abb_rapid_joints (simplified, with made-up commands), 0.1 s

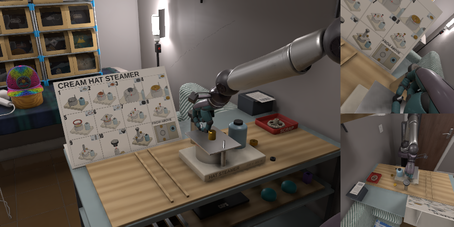R joints -33 24 -25 96 -5 25 23, 609 112 102, 3 0 -100, 100 -9 3, 5, tips 18 32 107, 18 60 108, 6 44 63, -10 43 56, -22 42 51. Torso joints 593. Base. Camera -161 690 586, 79 -47 -40, -52 -85 -2
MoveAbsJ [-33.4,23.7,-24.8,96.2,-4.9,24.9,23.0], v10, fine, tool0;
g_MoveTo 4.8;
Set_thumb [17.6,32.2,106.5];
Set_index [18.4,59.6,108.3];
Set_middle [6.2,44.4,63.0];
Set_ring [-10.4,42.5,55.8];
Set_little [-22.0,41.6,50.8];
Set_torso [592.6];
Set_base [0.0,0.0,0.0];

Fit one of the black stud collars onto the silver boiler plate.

MoveAbsJ [-33.4,24.1,-24.8,96.5,-4.9,24.3,23.1], v40, fine, tool0;
g_MoveTo 0.0;
Set_thumb [17.2,35.2,104.5];
Set_index [19.2,54.2,105.6];
Set_ring [-10.6,42.8,55.5];
Set_little [-21.4,40.8,51.4];
Set_base [-0.1,0.0,0.0];
